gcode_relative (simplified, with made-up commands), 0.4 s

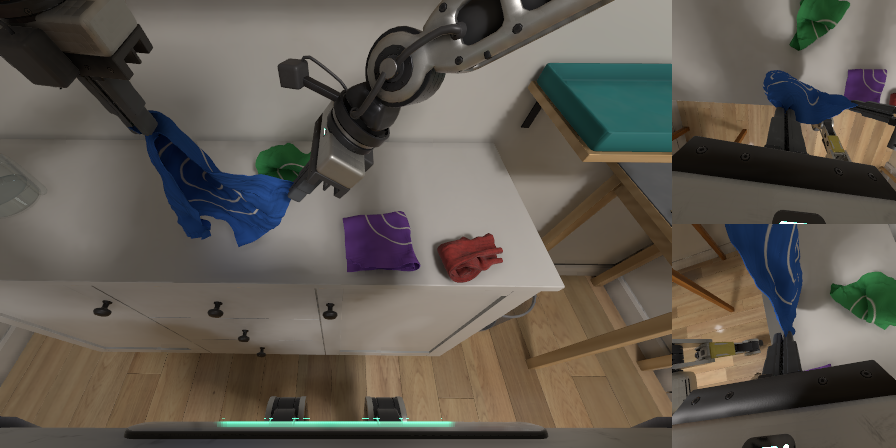R 385 55 991, 2 58 -82, 100 -4 0, 2. L 391 224 1099, 17 -2 -99, -17 -98 -1, 2. Base. Head 0 54. Camera 113 0 1286, 58 0 -81, 0 -100 0

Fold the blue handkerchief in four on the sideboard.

T1 G91 G1 X-8.8 Y-9.1 Z29.4 A-9.9 B0.6 C-1.4 S0.0
T2 G91 G1 X-9.6 Y10.3 Z-9.6 A1.2 B3.5 C-12.9 S0.0
